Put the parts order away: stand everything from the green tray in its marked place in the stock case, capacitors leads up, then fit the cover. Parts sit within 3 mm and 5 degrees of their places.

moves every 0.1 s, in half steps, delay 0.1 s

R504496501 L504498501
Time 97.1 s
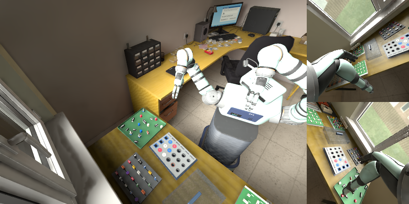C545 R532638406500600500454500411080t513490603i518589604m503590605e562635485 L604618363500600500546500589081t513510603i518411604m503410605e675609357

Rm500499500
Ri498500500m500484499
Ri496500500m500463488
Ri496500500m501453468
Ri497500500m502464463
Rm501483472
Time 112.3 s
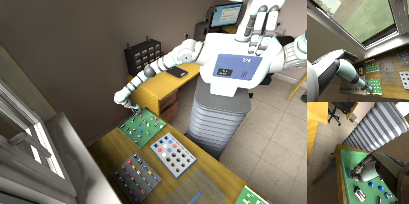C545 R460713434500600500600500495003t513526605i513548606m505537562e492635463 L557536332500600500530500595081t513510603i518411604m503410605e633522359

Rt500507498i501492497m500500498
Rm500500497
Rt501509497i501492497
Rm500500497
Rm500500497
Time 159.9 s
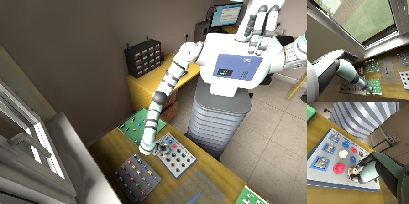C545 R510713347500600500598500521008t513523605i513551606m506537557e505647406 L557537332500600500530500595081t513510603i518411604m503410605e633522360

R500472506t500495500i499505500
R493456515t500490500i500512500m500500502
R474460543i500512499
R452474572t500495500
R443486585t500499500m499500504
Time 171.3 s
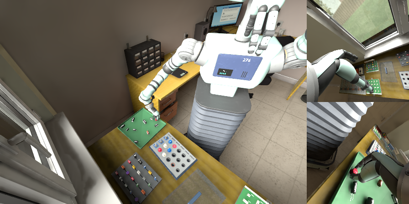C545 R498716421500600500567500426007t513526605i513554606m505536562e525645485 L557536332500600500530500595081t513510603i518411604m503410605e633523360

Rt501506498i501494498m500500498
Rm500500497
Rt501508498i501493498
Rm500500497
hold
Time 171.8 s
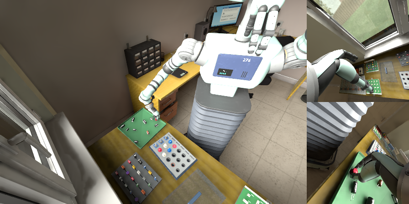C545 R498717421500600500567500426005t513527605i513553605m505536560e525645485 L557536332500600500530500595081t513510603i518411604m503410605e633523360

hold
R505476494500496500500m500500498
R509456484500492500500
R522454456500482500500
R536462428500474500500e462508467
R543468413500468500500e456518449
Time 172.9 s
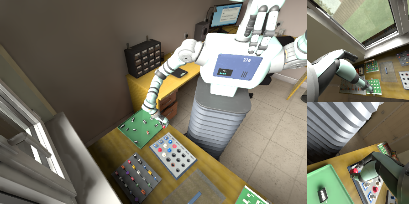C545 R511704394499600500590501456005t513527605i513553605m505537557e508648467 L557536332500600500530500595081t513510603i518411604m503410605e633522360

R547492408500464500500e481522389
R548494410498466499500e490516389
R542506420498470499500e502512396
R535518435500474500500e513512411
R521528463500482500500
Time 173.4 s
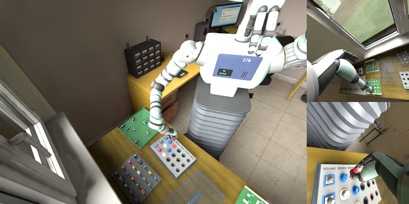C545 R523702369500600500599500489005t513527605i513553605m505537557e504653437 L557537332500600500530500595081t513510603i518411604m503410605e633522360

R510532488497490500500
R504520501
hold
hold
hold
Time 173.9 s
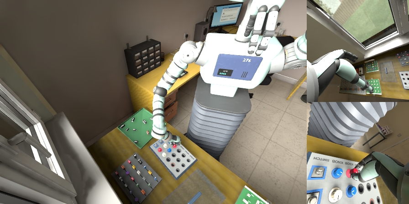C545 R527710362500600500600500501005t513527605i513553605m505537557e507655430 L557536332500600500530500595081t513510603i518411604m503410605e633522360

R503498500
R503500500
R502502501
R502504501
R502506501
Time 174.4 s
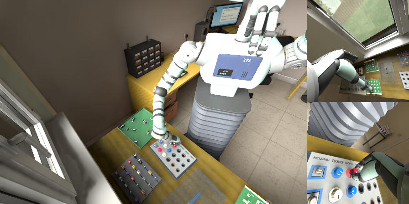C545 R527710361500600499600500501005t513527605i513553605m505537557e507655430 L557537332500600501530500595081t513510603i518411604m503410605e633522360

R503508503
R503508503
hold
hold
R503498500t500506499i500494499m500500499
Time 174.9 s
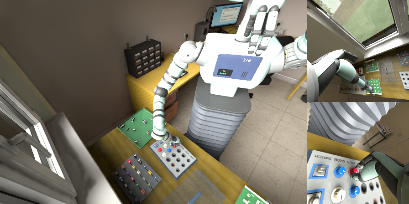C545 R527713362500600499600500501005t513527605i513553605m505537557e508656429 L557537332500600500530500595081t513510603i518411604m503410605e633522360

R503500500t500503499i500498499
Rt500499500i500501500m500500501
R502498501m500500501
R502496501t500498500i500502500
R502490501t500498500i500503500
R499472504t500495500i500505500
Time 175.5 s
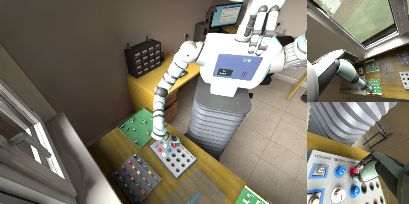C545 R527713362500600499600500501008t513525605i513554605m505537557e508656429 L557537332500600500530500595081t513510603i518411604m503410605e633523360

R490456512494502500500t500490499i500510500m500500502
R464462535487504500500t500490499m500500504
R439474559482504500500i500505500m500500504e485488579
R426482571479506500500t500497500m500500503e494488590
R422488573477508502500m500500502e501484591
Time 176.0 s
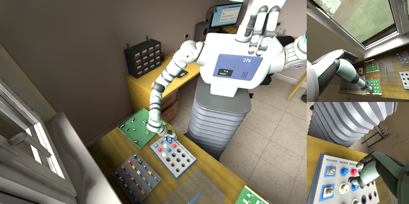C545 R519705368500600491600500498023t512515604i513564605m505536560e504653441 L557537332500600501530500595081t513510603i518411604m503410605e633522360

R421492574477508502500e508482586
R422494573475506502500e515484578
R422494573473508503500e518484571
R422494573475508505500e520486559
R422498573475508505500e521490547
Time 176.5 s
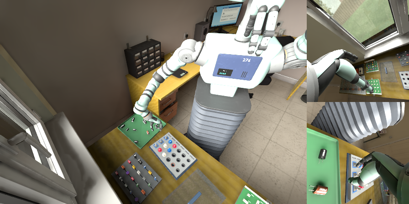C545 R496703388497595467600500491024t512514604i513564605m505536562e507648464 L557537332500600500530500595081t513510603i518411604m503410605e633523360

R422504576473508503500e517492536
R423506574475508505500e512494523
R423506571476508506500e504496511
R423506571478508505500
R423508571478508505500
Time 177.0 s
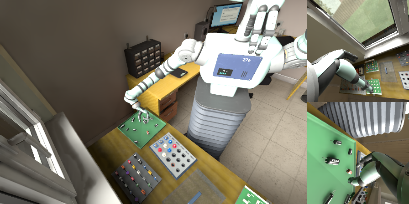C545 R474704407491583446599500484024t512514604i513564605m505536562e510646473 L557536332500600500530500595081t513510603i518411604m503410605e633522360

R427508567479506506500
R435512558483506504500
R455520540489504504500
R476526522495502503500
R492516509499502502500
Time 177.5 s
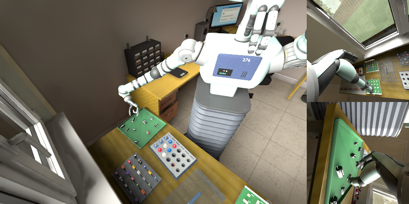C545 R455707424485571432598500478024t512514604i513564605m505536562e502643467 L557536332500600500530500595081t513510603i518411604m503410605e633522360

hold
R503498500
hold
hold
R504506498502500513500t500503500i499497500
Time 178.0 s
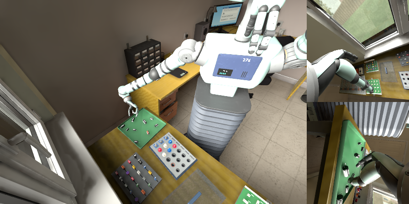C545 R453710425484571431597500477024t512514604i513564605m505536562e500643464 L557536332500600500530500595081t513510603i518411604m503410605e633522359

R507518498505498522500t500505500i499495500
R508522499505498525500t500505500i500495500
R508522499505500525500t500505500i500494500
R506518500504500520500t500504500i500494500
R503512500504500511500t500504500i500494500
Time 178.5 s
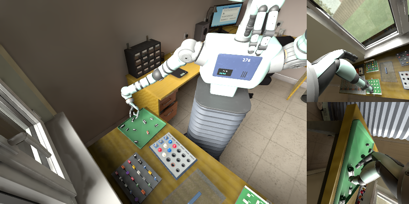C545 R454715425472569434596518479016t513519605i513559605m505536562e508647468 L557536332500600500530500595081t513510603i518411604m503410605e633522360

Rt500504500i500494500
Rt500505500i501494500
Ri501494500
Rt500505500i501494500
Rt500503499i500496499
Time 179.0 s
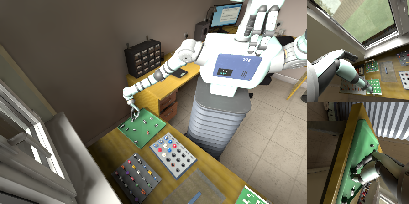C545 R454717425469569435595523479007t513524605i513551606m505536562e509648468 L557536332500600500530500595081t513510603i518411604m503410605e633523360

Rt501506498i501494497m500500498
Rm500500497
Rt501509498i501492498
Rm500500497
Rm500500497
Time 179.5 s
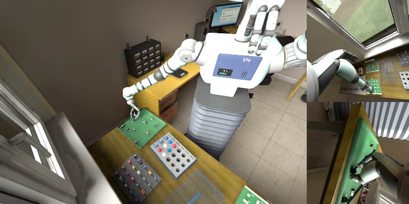C545 R454717425469569435595523479006t513524604i513550605m505537560e509648468 L557536332500600500530500595081t513510603i518411604m503410605e633523360

R503494500
R505474497504502498500
R513456488508502494500
R537454466518502489500
R562460443527504487500
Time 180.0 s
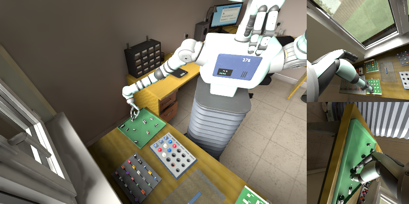C545 R455712423469572437595522479006t513525605i513550606m506537557e510647472 L557536332500600500530500595081t513510603i518411604m503410605e633522360

R574468432530506486500
R575474430531506485500
R571476432533506483500
R567478434533508483500
R563478436533508483500e460494463
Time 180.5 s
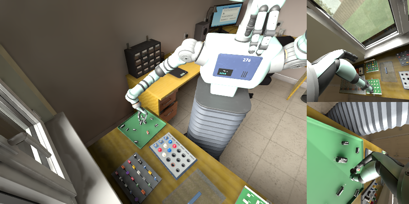C545 R474705407477590463596516479005t513525605i513550606m506537557e509644475 L557536332500600500530500595081t513510603i518411604m503410605e633523360

R562478437533508483500e458496451
R563480438533508483500
R563480438533508483500
R560484439534508485500
R560486439534510485500
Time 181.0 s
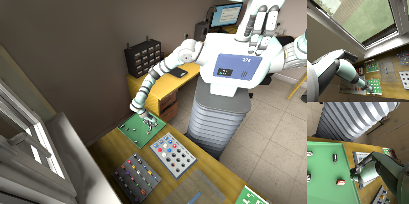C545 R491700391490599495596509475005t513525605i513550606m506537557e498642462 L557536332500600500530500595081t513510603i518411604m503410605e633522360

R562488437533510483500
R560490439533510483500e489510409
R563490438531510485500
R566490438531510485500
R565490437533512486500
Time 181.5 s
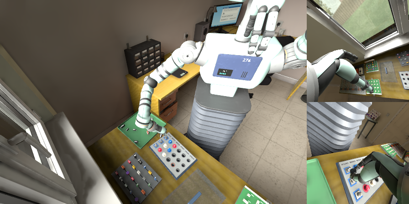C545 R508698374505596528595504468005t513525605i513550606m506537557e492643437 L557537332500600500530500595081t513510603i518411604m503410605e633523360

R566492435533512486500
R570492434531508485500
R573496433531506485500
R557522446529504488500
R540546463525504490500
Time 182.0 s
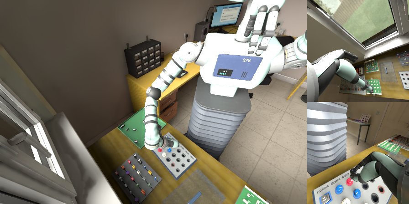C545 R525697359520582553592502462005t513525605i513550606m506537557e498643409 L557537332500600500530500595081t513510603i518411604m503410605e633522360

R521550481516504493500
R507542498507502498500
R502522504
R500504503
hold
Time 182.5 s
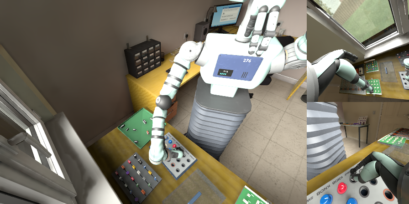C545 R533708352527570566592502460005t513525605i513550606m506537557e511643393 L557537332500600500530500595081t513510603i518411604m503410605e633522360

hold
hold
hold
R503496503
hold
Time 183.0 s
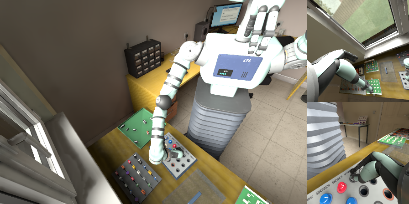C545 R533708352527570566592503460005t513525605i513550606m506537557e511643393 L557537332500600500530500595081t513510603i518411604m503410605e633522360

hold
hold
R502498504500500503500
R503502505500500506500
R503506503502500504500
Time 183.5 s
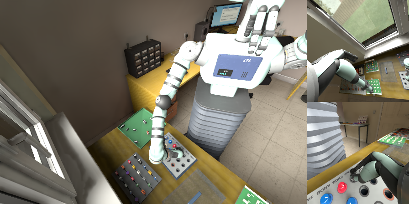C545 R533708352526571566592503460005t513525605i513550606m506537557e510644394 L557537332500600500530500595081t513510603i518411604m503410605e633522360

R502506501
R503506503
R503510503
R500494503t498506498i501491497m500500499
hold
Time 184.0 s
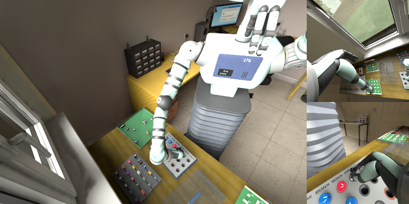C545 R533710352525570566591505460005t515526604i513551606m506537557e512643392 L557537332500600500530500595081t513510603i518411604m503410605e633522360

hold
hold
hold
hold
R503492503
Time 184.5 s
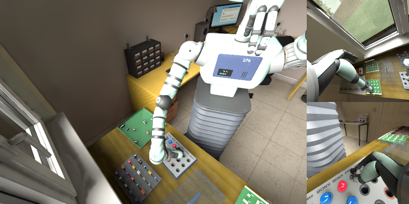C545 R533709352525570566591505460006t512524604i513549606m506537556e511644393 L557537332500600500530500595081t513510603i518411604m503410605e633522360

R500486503
R500488503t501508499
hold
hold
hold
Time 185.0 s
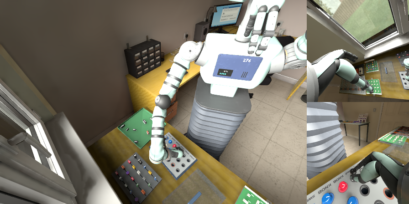C545 R532708352525571566591505460006t512524605i513549606m506537556e510644394 L557537332500600500530500595081t513510603i518411604m503410605e633522360

R504496501499500502500
R504498501493500505500
R504500501491500508500
R503504503493500505500t502508498
R503506503
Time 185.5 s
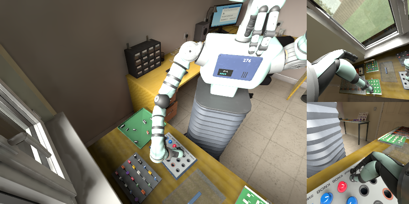C545 R533708352523574564591507460006t512524605i513549606m506537556e509645397 L557537332500600500530500595081t513510603i518411604m503410605e633522360

R504508501
R502510501
R502494501
hold
hold
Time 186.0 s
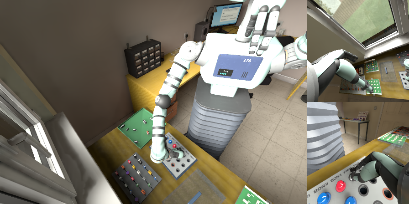C545 R533709352522575563591507460005t514525605i513550606m506537556e509645396 L557537332500600500530500595081t513510603i518411604m503410605e633523360

hold
hold
hold
R503490503
R502484501
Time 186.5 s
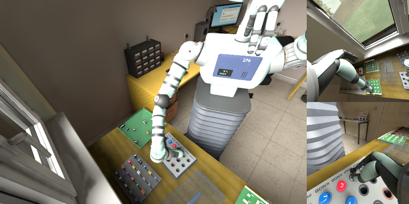C545 R533709352522575563591507460005t514525605i513550606m506537556e509645397 L557536332500600500530500595081t513510603i518411604m503410605e633522360

hold
R502494501
hold
hold
R496478505499504502500
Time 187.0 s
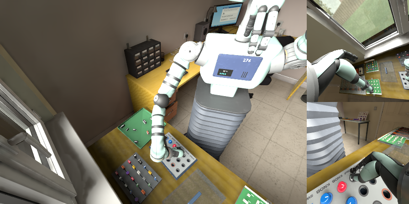C545 R533708352522575563591506460005t514525605i513550606m506537556e508645397 L557537332500600500530500595081t513510603i518411604m503410605e633522360

R487460512499508502500
R461462530500516500500
R434472549501526498500t499507498
R419480557501532498500
R418484559500534500500
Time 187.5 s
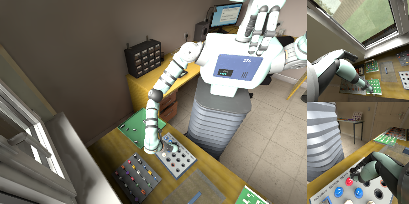C545 R526701356528575560587507451005t514525605i513550606m506537556e498643410 L557537332500600501530500595081t513510603i518411604m503410605e633522360

R421488559500536500500
R423488556501536498500
R425490554500534500500
R426494555500534500500
R426498555500534500500
